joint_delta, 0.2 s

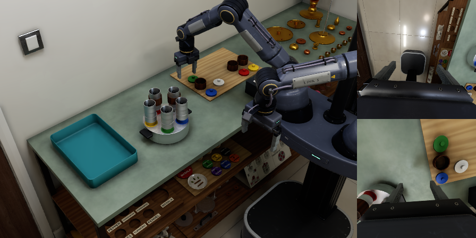R joints 40 29 -45 86 21 53 12, 197 -655 954, 0 0 -100, -98 18 0, 72. L joints -41 37 -4 79 -14 77 41, 445 -33 1129, 0 0 -100, 0 -100 0, 110. Torso joints 575. Base. Camera 1230 483 2011, -49 -57 -66, -75 66 -2

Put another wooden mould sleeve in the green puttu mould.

R583516527518534463418500 B500500500
